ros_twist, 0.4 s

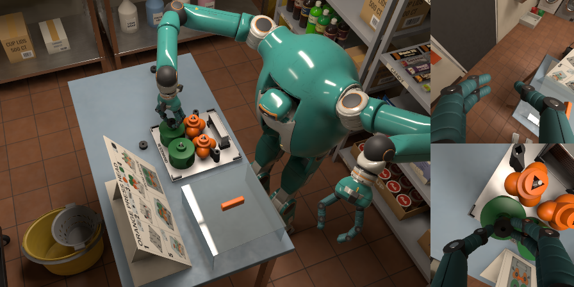R 447 -228 124, -2 -1 -100, -43 90 0, 25, tips 0 -22 145, 12 21 146, -12 20 146. L 424 502 380, 65 20 -74, 31 -95 1, 39, tips 0 29 146, 12 -27 147, -12 -27 147. Base. Camera 984 696 1376, -39 -47 -79, -80 60 3

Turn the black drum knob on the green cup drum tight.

right_twist: {linear: {x: 0.001, y: -0.001, z: 0.008}, angular: {x: 0.00, y: 0.00, z: 0.00}}
right_gripper: {position: 0.034}
right_thumb: {thumb_x: 0.000, thumb_y: -0.046, thumb_z: 0.014}
right_index: {index_x: 0.000, index_y: 0.041, index_z: 0.010}
right_middle: {middle_x: 0.000, middle_y: 0.039, middle_z: 0.010}
left_twist: {linear: {x: 0.000, y: 0.000, z: 0.000}, angular: {x: 0.00, y: 0.00, z: 0.00}}
left_gripper: {position: 0.040}
left_thumb: {thumb_x: 0.000, thumb_y: 0.000, thumb_z: 0.000}
left_index: {index_x: 0.000, index_y: 0.000, index_z: 0.000}
left_middle: {middle_x: 0.000, middle_y: 0.000, middle_z: 0.000}
cmd_vel: {linear: {x: 0.000, y: 0.000}, angular: {z: 0.000}}
